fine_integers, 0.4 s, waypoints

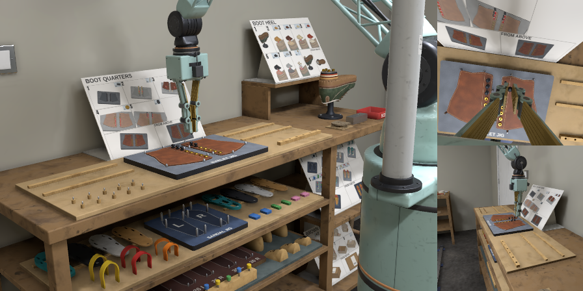R 851 -53 95, -1 -1 -100, -1 -100 1, 11. Camera -432 1061 477, 69 -67 -26, -70 -71 -2
85056,-5270,9542,31267,-94,-180,1076

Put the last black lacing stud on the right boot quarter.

85732,-3705,6717,31399,-90,-7,701
